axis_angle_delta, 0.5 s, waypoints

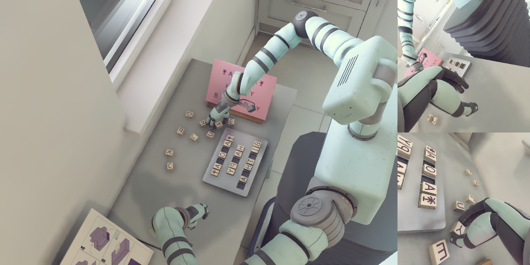R 457 -132 18, 0 0 -100, 67 75 0, 28, tips 12 19 105, 17 60 106, 3 60 106. L 366 262 117, 0 0 -100, 34 94 0, 32, tips 13 -17 104, 18 -61 105, 3 -62 105. Base. Camera 134 608 1403, 24 -43 -87, -92 -39 -6

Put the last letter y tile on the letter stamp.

right position: 0.0 0.0 -0.4; rotation: 0.00 -0.86 -0.50 0.1; gripper: 0.6; thumb: 0.1 0.7 -0.1; index: 0.0 -0.7 0.0; middle: 0.0 -0.4 -0.1
left position: 0.0 0.0 0.0; gripper: 3.2; thumb: 0.0 0.0 0.0; index: 0.0 0.0 0.0; middle: 0.0 -0.1 0.0
base: 0.0 0.0 0.0
